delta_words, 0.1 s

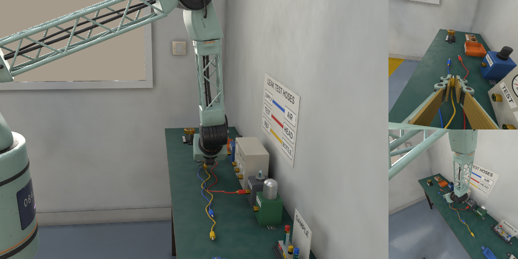R 52 668 1524, -5 65 76, 100 1 6, 14. Base. Camera 708, 0 32 95, 100 -1 0

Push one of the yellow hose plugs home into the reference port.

R right 2 up 20 near 11 cw 6 close 14 B500500500
